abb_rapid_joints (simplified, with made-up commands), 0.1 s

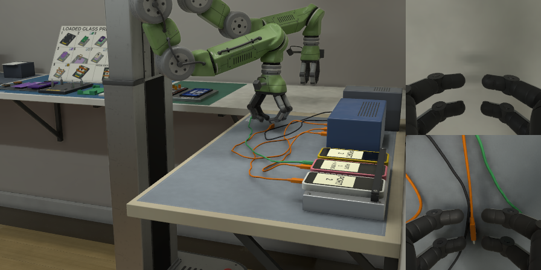R joints -41 -14 23 97 123 140 0, 325 1 873, -1 -7 -100, -97 24 -1, 18, tips 19 -17 130, 18 17 130, -18 17 130, -18 -17 130. L joints 41 -27 71 56 136 125 6, 364 441 920, 0 0 -100, -1 100 0, 18, tips 18 16 130, 18 -17 130, -18 -17 130, -18 17 130. Torso joints 810. Base. Camera 714 -1482 1251, -37 89 -26, 93 38 -2
T_ROB_R: MoveAbsJ [-41.1,-13.7,23.2,96.6,123.2,140.3,0.0], v10, fine, tool0;
T_ROB_R: g_MoveTo 18.2;
T_ROB_R: Set_thumb [18.7,-17.5,130.0];
T_ROB_R: Set_index [18.4,16.7,130.1];
T_ROB_R: Set_middle [-18.4,16.6,130.2];
T_ROB_R: Set_ring [-18.4,-16.8,130.1];
T_ROB_L: MoveAbsJ [40.6,-27.0,71.4,56.0,136.1,125.2,5.8], v10, fine, tool0;
T_ROB_L: g_MoveTo 17.5;
T_ROB_L: Set_thumb [18.1,16.5,130.3];
T_ROB_L: Set_index [18.4,-17.0,130.2];
T_ROB_L: Set_middle [-18.4,-17.1,130.4];
T_ROB_L: Set_ring [-18.4,16.9,130.5];
Set_torso [810.4];
Set_base [0.0,0.0,0.0];

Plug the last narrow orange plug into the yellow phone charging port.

T_ROB_R: MoveAbsJ [-42.1,-11.2,22.4,92.3,121.6,140.3,-1.5], v200, fine, tool0;
T_ROB_R: g_MoveTo 15.4;
T_ROB_R: Set_thumb [18.2,-15.8,129.4];
T_ROB_R: Set_index [18.4,13.4,128.9];
T_ROB_R: Set_middle [-18.4,13.3,129.0];
T_ROB_R: Set_ring [-18.4,-13.5,129.0];
T_ROB_L: g_MoveTo 17.3;
T_ROB_L: Set_thumb [18.1,16.4,130.3];
T_ROB_L: Set_index [18.4,-16.8,130.1];
T_ROB_L: Set_middle [-18.4,-17.4,130.4];
T_ROB_L: Set_ring [-18.4,17.2,130.5];
Set_base [0.2,0.0,0.0];
